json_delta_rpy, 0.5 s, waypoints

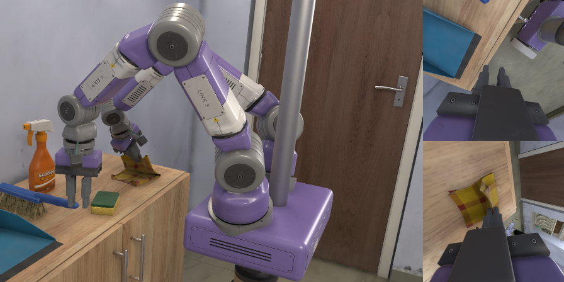R 497 -194 78, -7 -58 -81, -10 -81 58, 3. L 369 295 144, 0 0 -100, -93 -36 0, 22. Camera -289 1208 668, 33 -89 -31, -92 -38 8

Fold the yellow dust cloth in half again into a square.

{"right": {"position": {"x": 5.4, "y": 31.7, "z": -29.6}, "rotation": {"roll": -11.7, "pitch": 1.4, "yaw": 0.6}, "grip": 0.00}, "left": {"position": {"x": 0.1, "y": -0.2, "z": 0.0}}}
